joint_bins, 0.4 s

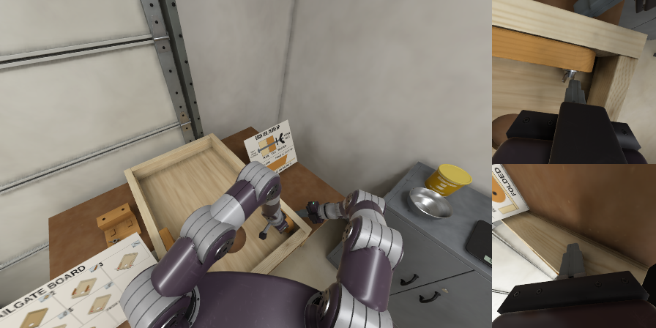R joints 25 77 26 53 -117 -58 -39, 509 -213 62, 20 74 -64, -52 -47 -71, 0. L joints -37 66 4 97 -66 -8 58, 413 -117 90, 14 -27 -95, -73 -68 8, 0. Torso joints 810. Base. Camera 23 4 926, 68 7 -73, 9 -100 0

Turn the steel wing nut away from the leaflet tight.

128 128 128 128 128 128 127 0 146 141 101 136 64 125 175 0 128 128 128 128
